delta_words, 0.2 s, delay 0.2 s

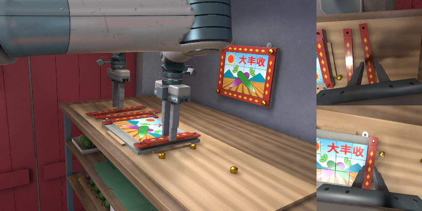R 48 299 824, 0 100 0, 53 0 -85, 29. L -170 309 1211, 0 100 0, -60 0 80, 40. Base. Camera 350, 1 24 97, 100 -4 0

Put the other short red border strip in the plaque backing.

R down 7 tipaway 0 close 29 L right 0 B500500500
